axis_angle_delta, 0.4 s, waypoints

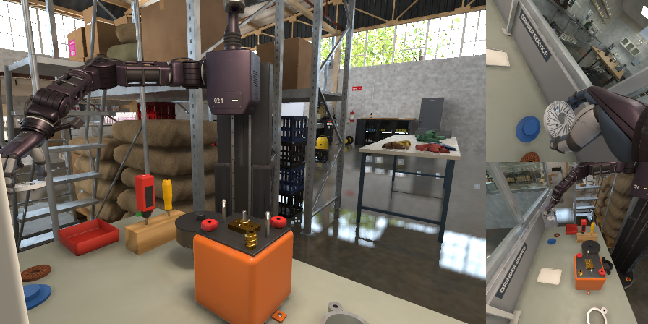R 627 -289 255, 0 0 -100, 100 6 0, 57, tips 12 7 105, 20 77 106, 6 75 105, -9 36 47, -18 35 43. Base. Camera 1026 332 409, -94 -28 -18, -29 96 0

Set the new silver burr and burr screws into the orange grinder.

position: 0.0 0.0 0.1; gripper: 4.2; thumb: 0.1 2.4 -0.3; index: -0.1 -1.0 0.0; middle: -0.1 -1.4 -0.2; ring: 0.0 0.0 0.0; little: 0.0 0.0 0.0
base: -0.5 0.9 -0.9
